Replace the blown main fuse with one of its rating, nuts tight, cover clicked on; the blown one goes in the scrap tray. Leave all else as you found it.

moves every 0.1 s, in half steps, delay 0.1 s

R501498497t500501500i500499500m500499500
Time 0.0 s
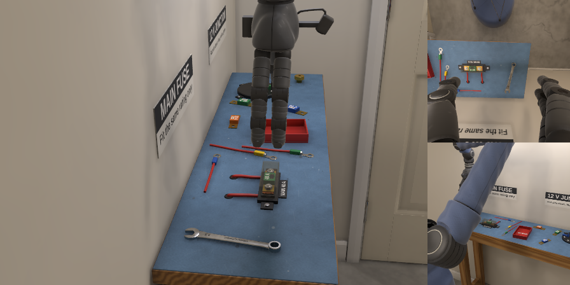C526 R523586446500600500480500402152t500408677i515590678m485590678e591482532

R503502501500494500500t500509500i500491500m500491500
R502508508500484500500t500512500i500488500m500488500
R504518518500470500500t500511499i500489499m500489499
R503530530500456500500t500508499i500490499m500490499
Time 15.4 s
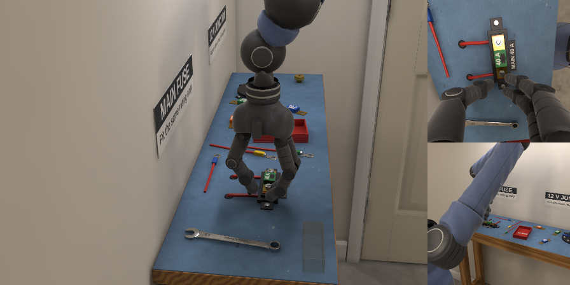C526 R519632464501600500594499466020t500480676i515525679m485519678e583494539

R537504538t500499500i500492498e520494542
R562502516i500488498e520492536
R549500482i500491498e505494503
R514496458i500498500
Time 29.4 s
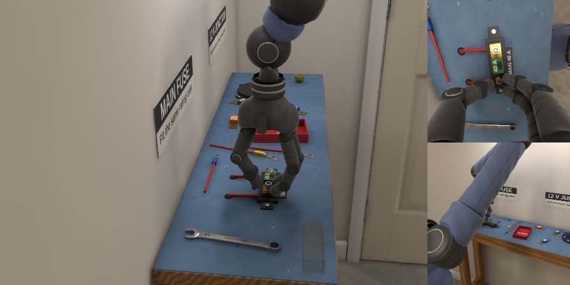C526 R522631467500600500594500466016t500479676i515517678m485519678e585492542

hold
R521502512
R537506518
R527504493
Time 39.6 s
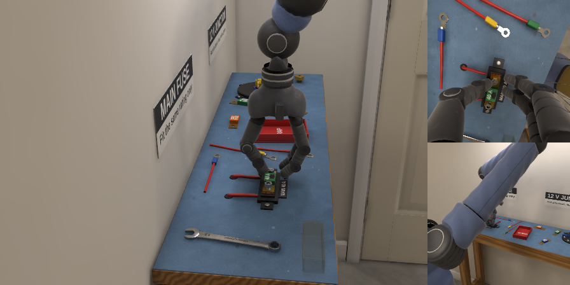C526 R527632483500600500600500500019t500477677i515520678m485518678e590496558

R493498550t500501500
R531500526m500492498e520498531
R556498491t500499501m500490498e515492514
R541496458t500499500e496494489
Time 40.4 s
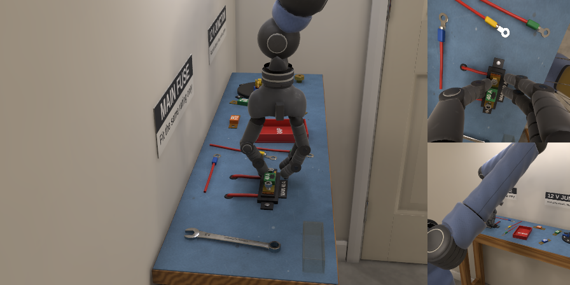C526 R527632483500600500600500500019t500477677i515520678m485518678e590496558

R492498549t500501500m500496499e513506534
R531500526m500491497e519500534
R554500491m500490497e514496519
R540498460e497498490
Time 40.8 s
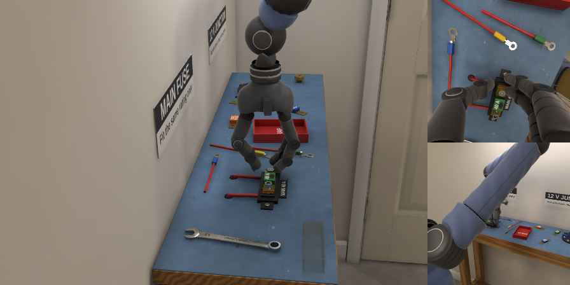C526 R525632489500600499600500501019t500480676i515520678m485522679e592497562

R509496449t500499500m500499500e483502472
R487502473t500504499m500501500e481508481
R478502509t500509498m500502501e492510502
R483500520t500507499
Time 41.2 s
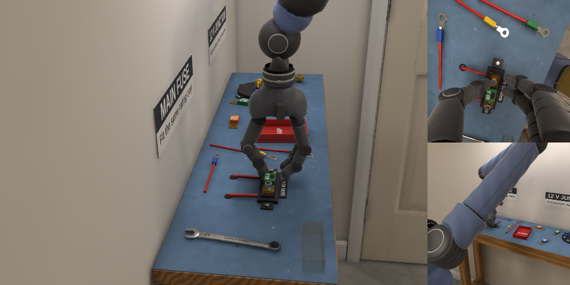C526 R528632483500600500600500500021t500475677i515520678m485518678e590496558

Rt500503499
R500496500t500499500
hold
hold
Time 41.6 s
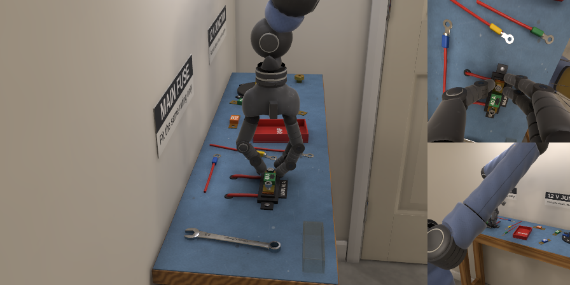C526 R526632486500600500600500501016t500481676i515520678m485519678e590496560

hold
R483498493
R468498491
R479498513
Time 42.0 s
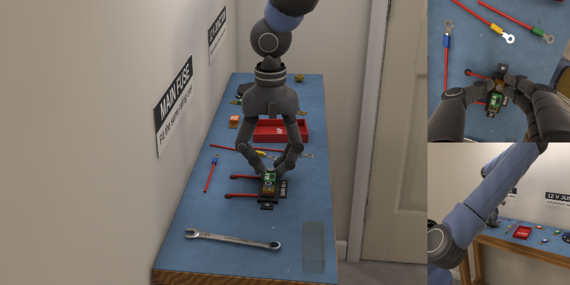C526 R524632485500600500600500501018t500479676i515520678m485520678e590497559

R502500533m500494498e508520539
R536502522501502502500m500489497e509530556
R556500493m500488497
R542498461
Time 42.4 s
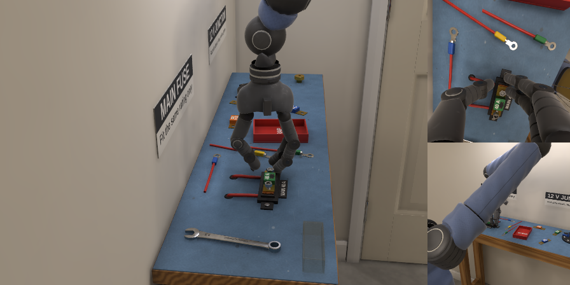C526 R525632489500600499600500500019t500479676i515520678m485522678e591500564

R508496447m500500501
R468502466m500502501
R447502504t500508498
R461500535t500505499e501508510
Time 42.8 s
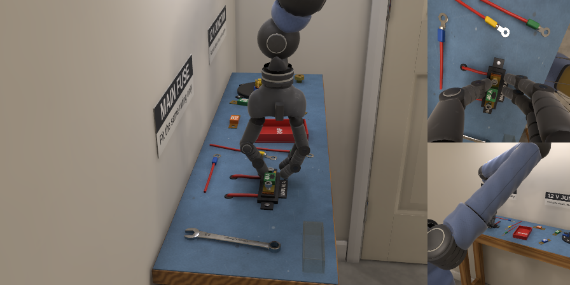C526 R527632483499600500600501500020t500477677i515520678m485518678e588501561

R493500550t500501500
R531500526m500490497
R556500491m500488496
R542498459m500494498
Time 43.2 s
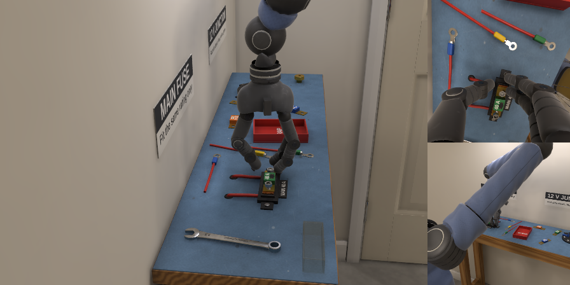C526 R525632489500600499600500500019t500480676i515520678m485523679e590501565

R507496450m500499500e481498468
R467502469m500502501e475506466
R447500504t500508498e482512483
R463498535t500504499e500510513
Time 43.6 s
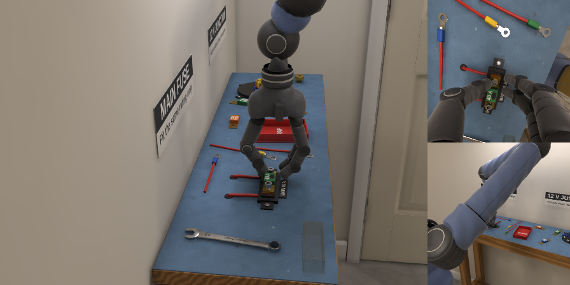C526 R526632483500600500600500500019t500477677i515520678m485518678e588500561

R493498550t500501500
R531500526t500499500m500491498
R556500491m500489497
R539498458m500495499
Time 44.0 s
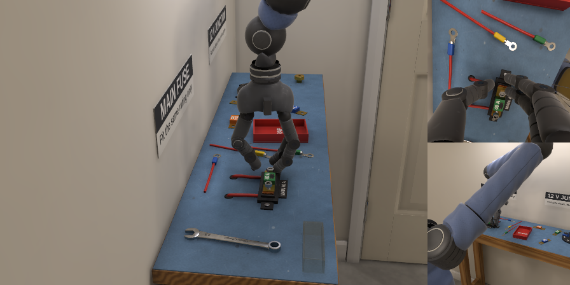C526 R525632489500600499600500500019t500480677i515520678m485522679e590501565

R506496448m500499500e481498468
R469502468t500504499m500502500e475506468
R447500506t500509498e483510485
R461498535t500505499
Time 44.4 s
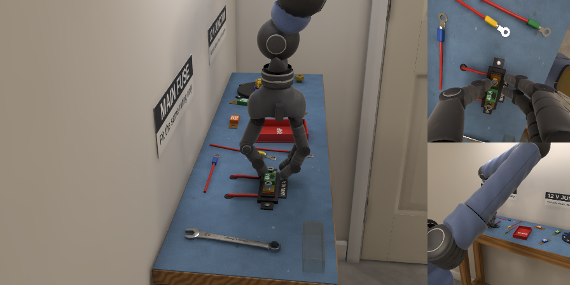C526 R527632482500600500600500500020t500476677i515520678m485518678e588500561

R492498549t500501500m500496499
R531500526t500499500m500491498
R556498491m500489498
R542498459m500495499e496496489
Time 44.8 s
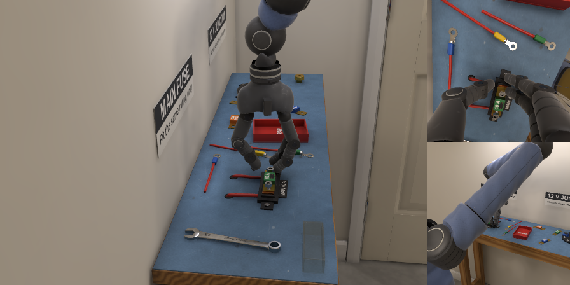C526 R525632489500600499600500500019t500480676i515520678m485522678e590501565

R507496450m500499500e481498466
R469502468m500502500e475508468
R446500502t500509498
R461498535t500505499
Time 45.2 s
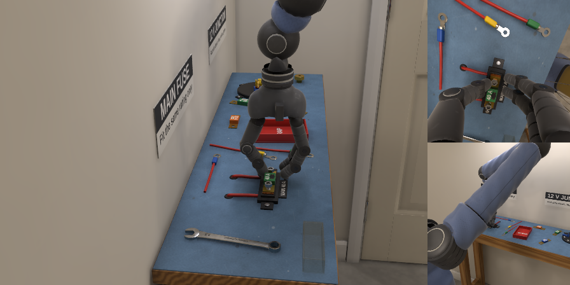C526 R527632483500600500600500500020t500477677i515520678m485518678e588500561

R493498550t500501500
R532500528m500491498
R556498491m500489498e515494514
R541498458t500499500m500495499e498492486
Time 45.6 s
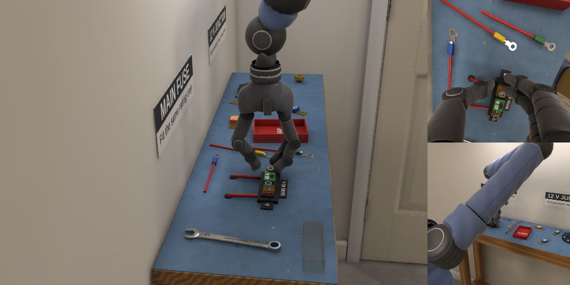C526 R525632489500600499600500500019t500480676i515520678m485522678e590501565

R506496448m500499500
R467500462m500502500
R446500500t500509498m500502501
R461498535t500505499
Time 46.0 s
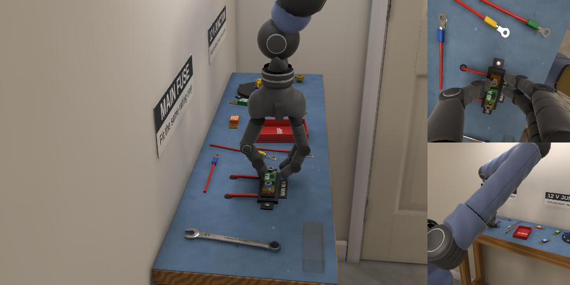C526 R527632482500600500600500500020t500476677i515520678m485518678e588500561

R493500550t500501500
R532502528m500490497e520498531
R556500491t500499500m500489497e515490514
R542496459
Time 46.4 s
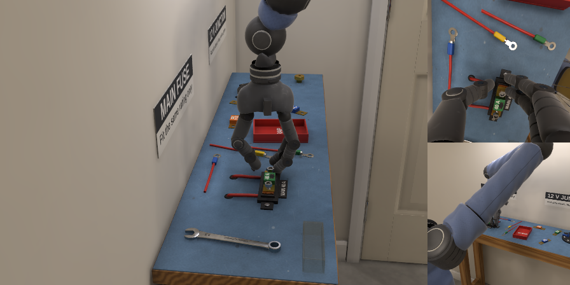C526 R525632489500600499600500500019t500480677i515520678m485522679e590501565

R507496450m500499500
R467502469m500502501
R445500505t500509498
R461498535t500505499
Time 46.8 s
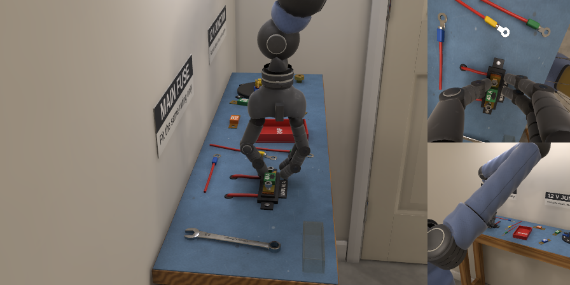C526 R527632483500600500600500500020t500476677i515520678m485518678e588500561

R493498550t500501500e516502531
R531500526t500499500m500490497e522496529
R556500491m500489497e516494516
R541498458
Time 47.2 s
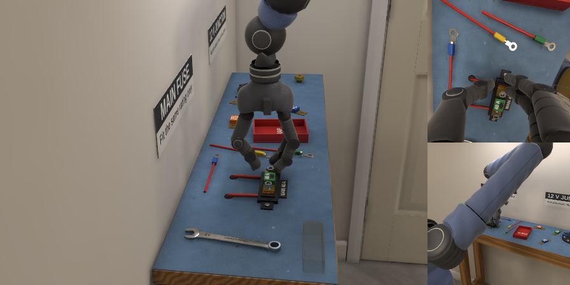C526 R525632489500600499600500500019t500480676i515520678m485522679e590501565

R507496450m500499500
R469502468m500502500
R447500504t500509498
R461498535t500505499e499508511
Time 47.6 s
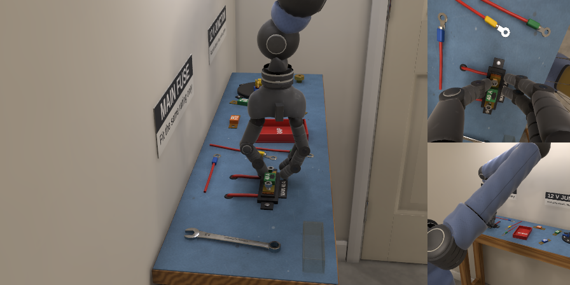C526 R527632482500600500600500500020t500476677i515520678m485518678e588500561

R493498550t500501500m500496499
R531500526m500491498
R556500491m500489498
R541498458t500499500m500495499
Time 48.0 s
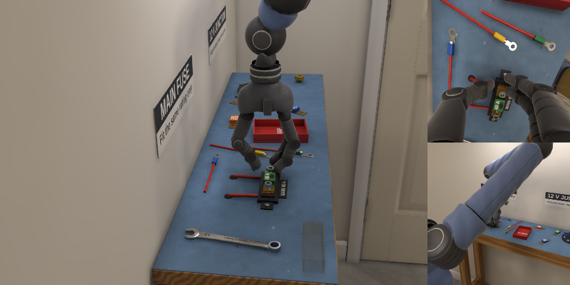C526 R525632489500600499600500500019t500480676i515520678m485522678e590501565

R507496450m500499500e481498468
R467502469m500502500e476506466
R445500505t500508498e482512483
R461498535t500504499e500510513
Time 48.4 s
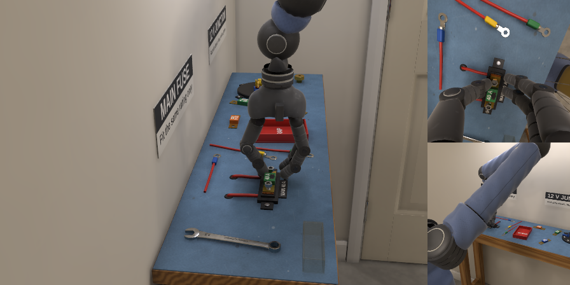C526 R527632483500600500600500500020t500477677i515520678m485518678e588500560

R493498550t500501500m500496499
R532500528m500491498
R556498491m500489498
R540498466m500495499
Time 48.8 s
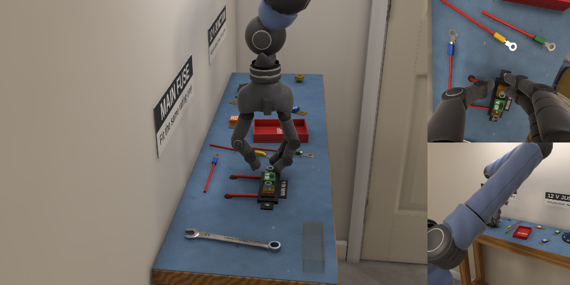C526 R525632489500600499600500500019t500480676i515520678m485522678e591501565

R507496464m500499500
R485500478m500502501
R478498497
R485494507t500506498
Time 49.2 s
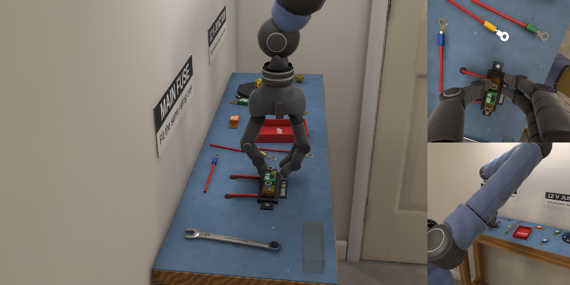C526 R528632484500600500600500500021t500475678i515520678m485518678e589500563

R495490506t500502499e502496499
Rt500499500
Rt500499501
R499498498
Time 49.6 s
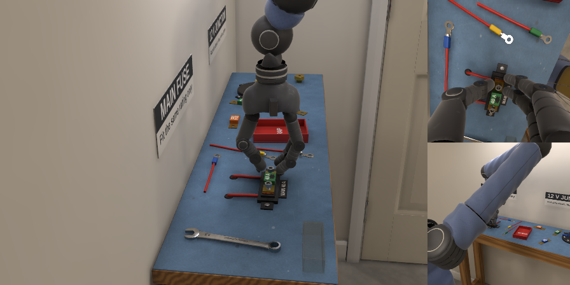C526 R526631486500600500600500500017t500480676i515520678m485519678e590499562

hold
hold
hold
R501486497500498500500
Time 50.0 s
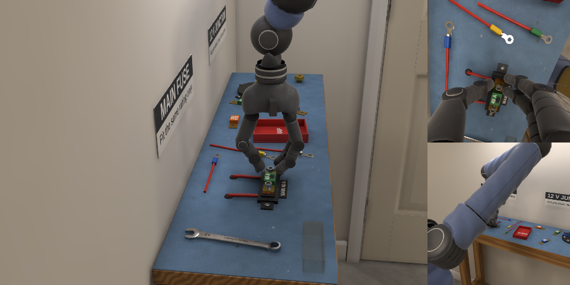C526 R526631486500600500600500500018t500479677i515520678m485519678e590499562

R501478497500494500500
R501478497500484500500
R501486497500474500500
R501490496500470500500
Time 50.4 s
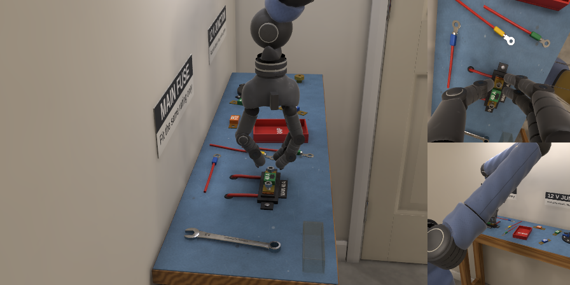C526 R526628486500600500600500509018t500479677i515520678m485519678e591498562

R499490496500470500500
R499488498501470502500
R501488497501472502500e506488492
R501492497500482500500e502492493
